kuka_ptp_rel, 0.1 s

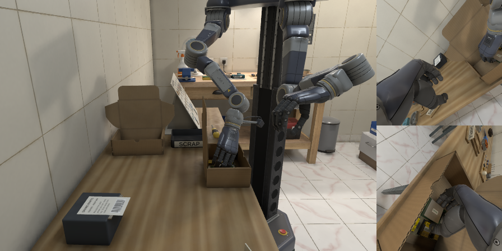R joints -30 61 -111 48 41 -52 53, 409 174 828, 14 -37 -92, 66 73 -20, 49, tips 14 14 124, 21 79 126, 4 76 124, -13 76 122, -28 79 110. L joints 46 22 16 91 53 -107 -86, 413 420 1035, 34 -8 -94, -71 64 -31, 31, tips 15 -24 124, 21 -70 125, 4 -70 125, -13 -70 122, -28 -73 109. Torso joints 730. Base. Camera 1067 809 1289, -58 -75 -32, -79 62 -1

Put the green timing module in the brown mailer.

R: PTP_REL {A1 2.40, A2 1.21, A3 -0.65, A4 4.43, A5 -2.79, A6 -0.55, A7 2.08}
R: GRIP(48.4)
L: GRIP(31.0)
